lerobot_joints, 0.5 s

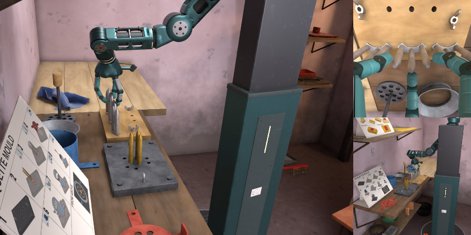R joints -76 33 52 -36 -103 -67, 249 416 116, 0 0 -100, -77 63 0, 54, tips 0 -46 153, 41 24 153, -10 6 153. Torso joints 833. Base. Camera -863 740 539, 80 -45 -39, -46 -89 8
{"j1.pos": -76.0, "j2.pos": 33.2, "j3.pos": 52.4, "j4.pos": -36.5, "j5.pos": -102.5, "j6.pos": -67.5, "grip.pos": 36, "thumb_x.pos": 0.0, "thumb_y.pos": -46.2, "thumb_z.pos": 152.5, "index_x.pos": 40.7, "index_y.pos": 23.5, "index_z.pos": 152.6, "middle_x.pos": -10.4, "middle_y.pos": 6.0, "middle_z.pos": 152.8, "t1.pos": 833.4, "forward.pos": 0.0, "left.pos": 0.0, "turn_left.pos": 0.0}

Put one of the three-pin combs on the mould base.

{"j1.pos": -76.0, "j2.pos": 33.6, "j3.pos": 50.2, "j4.pos": -36.2, "j5.pos": -100.9, "j6.pos": -66.2, "grip.pos": 20, "thumb_x.pos": 0.0, "thumb_y.pos": -28.8, "thumb_z.pos": 149.6, "index_x.pos": 20.3, "index_y.pos": 11.5, "index_z.pos": 147.7, "middle_x.pos": 9.7, "middle_y.pos": -5.8, "middle_z.pos": 141.8, "t1.pos": 833.4, "forward.pos": 0.0, "left.pos": 0.0, "turn_left.pos": 0.0}
